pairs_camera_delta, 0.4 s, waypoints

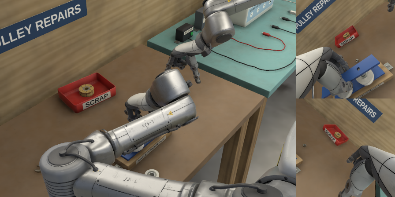R 115 -79 1292, -2 79 61, -86 -32 39, 71, tips 9 -9 133, 16 109 135, 6 47 81, -11 43 71. L -16 80 1142, 0 79 61, 77 40 -51, 27, tips 15 -29 134, 26 -72 135, 7 -73 135, -11 -47 60. Base. Camera 861, 1 -79 -61

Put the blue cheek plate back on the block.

R: position x=+0 y=+0 z=+0 grip=-22 thumb thumb_x=+3 thumb_y=+16 thumb_z=+1 index index_x=+0 index_y=-13 index_z=+0 middle middle_x=+0 middle_y=+0 middle_z=+1 ring ring_x=+0 ring_y=+0 ring_z=-1 | L: position x=+1 y=+9 z=+5 rotation rx=-0.4 ry=-0.3 rz=-0.9 grip=-15 thumb thumb_x=+4 thumb_y=-14 thumb_z=-4 index index_x=-1 index_y=+7 index_z=-2 middle middle_x=+0 middle_y=+7 middle_z=-2 ring ring_x=+0 ring_y=+0 ring_z=+0 | base forward=+0 left=+0 turn_left=+0.0
